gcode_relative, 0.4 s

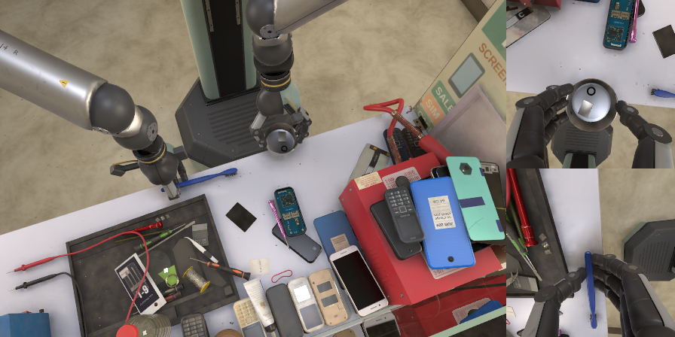R 470 -274 19, 12 5 -99, -99 4 -11, 5, tips 0 -14 145, 23 9 146, 0 9 147, -23 10 147. L 449 -6 50, 35 1 -94, 4 -100 0, 71, tips 0 47 145, 23 -34 146, 0 -42 146, -23 -36 146. Camera 784 -180 772, -36 11 -93, 32 95 -1

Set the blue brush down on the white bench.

T1 G91 G1 X0.0 Y0.0 Z0.0 A0.0 B0.0 C0.0 S0.5
T1 M100 (index) 0.0 1.8 1.1
T2 G91 G1 X38.9 Y19.6 Z-6.1 A0.1 B-0.3 C-2.3 S56.0
